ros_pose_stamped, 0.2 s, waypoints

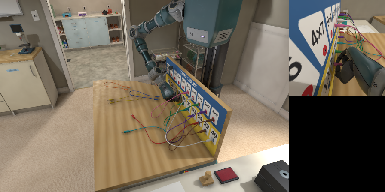R 142 -44 75, -55 29 -79, 46 89 0, 0, tips 11 36 105, 19 56 108, 7 45 63, -10 43 56, -22 42 51. Base. Camera 771 601 689, -43 -72 -55, -85 53 -4
pose: {position: {x: 0.1418, y: -0.0438, z: 0.0750}, orientation: {x: -0.225, y: -0.918, z: -0.079, w: 0.318}}
gripper: {position: 0.0000}
thumb: {thumb_x: 0.0114, thumb_y: 0.0365, thumb_z: 0.1050}
index: {index_x: 0.0186, index_y: 0.0555, index_z: 0.1081}
middle: {middle_x: 0.0066, middle_y: 0.0451, middle_z: 0.0627}
ring: {ring_x: -0.0098, ring_y: 0.0427, ring_z: 0.0562}
little: {little_x: -0.0222, little_y: 0.0422, little_z: 0.0511}
base: {forward: 0.0000, left: 0.0000, turn_left: 0.000}

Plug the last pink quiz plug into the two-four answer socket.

pose: {position: {x: 0.1257, y: -0.0415, z: 0.0753}, orientation: {x: -0.221, y: -0.916, z: -0.078, w: 0.326}}
thumb: {thumb_x: 0.0203, thumb_y: 0.0564, thumb_z: 0.0921}
index: {index_x: 0.0235, index_y: 0.0342, index_z: 0.0930}
middle: {middle_x: 0.0066, middle_y: 0.0451, middle_z: 0.0626}
ring: {ring_x: -0.0100, ring_y: 0.0420, ring_z: 0.0567}
little: {little_x: -0.0219, little_y: 0.0423, little_z: 0.0512}
base: {forward: 0.0001, left: 0.0000, turn_left: 0.000}
